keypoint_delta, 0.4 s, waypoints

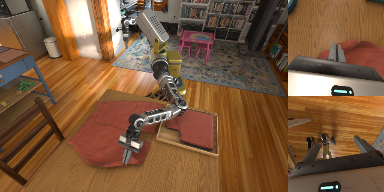R -165 619 1471, 0 100 0, -2 0 100, 110. L -90 747 373, -27 80 -53, -90 0 44, 4. Base. Camera 840, 0 66 75, 100 0 0

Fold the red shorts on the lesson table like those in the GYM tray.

R500500500 L510471561500493490492493494 B500500500
